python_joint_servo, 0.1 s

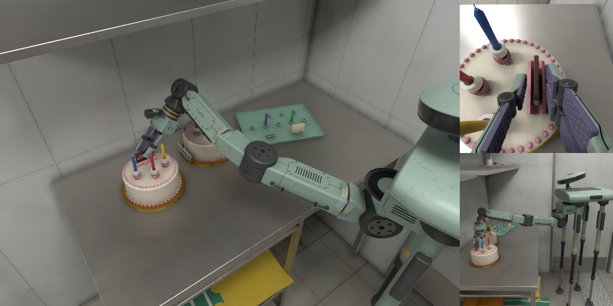R joints -27 104 90 42 124 97 -83, 949 232 136, 19 67 -72, 96 -27 0, 24. Torso joints 593. Base. Camera 174 712 897, 48 -57 -67, -77 -64 0
arm.servo_j([-0.480, 1.811, 1.579, 0.739, 2.172, 1.691, -1.450])
arm.gripper.move(0.024)
torso.move(0.593)
base.move(0.000, 0.000, 0.000)

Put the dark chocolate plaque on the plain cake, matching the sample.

arm.servo_j([-0.469, 1.834, 1.572, 0.752, 2.163, 1.723, -1.456])
